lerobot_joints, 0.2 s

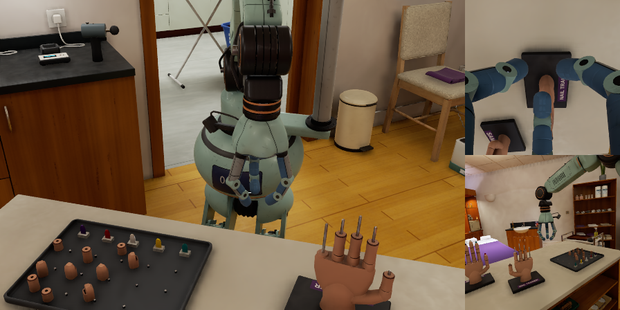R joints -16 22 84 -3 66 -124, 508 143 230, 1 0 -100, -77 64 -1, 30, tips 0 -23 147, 20 11 146, -19 11 146. Torso joints 285. Base. Camera 1192 267 684, -85 -21 -48, -25 97 1
{"j1.pos": -16.1, "j2.pos": 21.7, "j3.pos": 84.3, "j4.pos": -2.5, "j5.pos": 66.3, "j6.pos": -123.6, "grip.pos": 21, "thumb_x.pos": 0.0, "thumb_y.pos": -23.3, "thumb_z.pos": 146.7, "index_x.pos": 19.9, "index_y.pos": 11.2, "index_z.pos": 146.3, "middle_x.pos": -19.5, "middle_y.pos": 11.0, "middle_z.pos": 146.1, "t1.pos": 285.2, "forward.pos": 0.0, "left.pos": 0.0, "turn_left.pos": 0.0}

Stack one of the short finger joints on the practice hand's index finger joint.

{"j1.pos": -10.3, "j2.pos": 20.1, "j3.pos": 89.8, "j4.pos": -1.8, "j5.pos": 62.4, "j6.pos": -128.7, "grip.pos": 21, "thumb_x.pos": 0.0, "thumb_y.pos": -23.5, "thumb_z.pos": 146.8, "index_x.pos": 20.5, "index_y.pos": 11.3, "index_z.pos": 146.4, "middle_x.pos": -19.1, "middle_y.pos": 10.7, "middle_z.pos": 146.0, "t1.pos": 285.1, "forward.pos": 0.0, "left.pos": -0.2, "turn_left.pos": 0.0}
